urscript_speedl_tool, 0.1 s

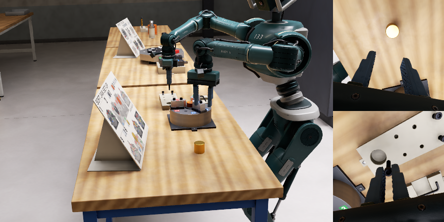R 0 561 2118, 1 100 1, 17 -1 99, 12. L 125 495 1548, -1 100 -1, -91 0 42, 42. Base. Camera 692, -1 32 95, 100 2 0

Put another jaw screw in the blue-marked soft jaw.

speedl(in_tool([-0.139, -0.218, -0.057, 0.00, 0.00, 0.00]), a=5) # right
rq_move(255) # right
speedl(in_tool([0.000, 0.000, 0.000, 0.00, 0.00, 0.00]), a=5) # left
rq_move(158) # left
set_base([0.000, 0.000, 0.00])
